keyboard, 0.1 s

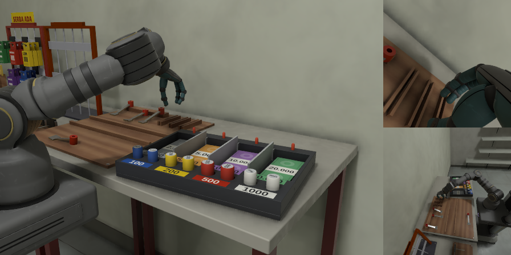R -64 240 1081, 0 100 0, 75 0 66, 33, tips 12 16 104, 18 62 105, 4 62 106. Base. Camera 324, 0 29 96, 100 1 0

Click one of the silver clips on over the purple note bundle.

> a9 f2 w22 x1
